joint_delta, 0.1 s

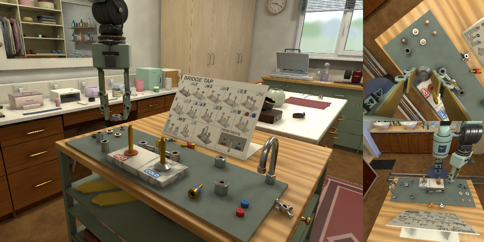R joints -1 43 100 1 36 -44, 832 23 1017, 2 1 -100, 71 -71 1, 52. Torso joints 233. Camera 323 -681 1257, 75 59 -30, 63 -78 4

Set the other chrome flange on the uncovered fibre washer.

R536481504501525544491
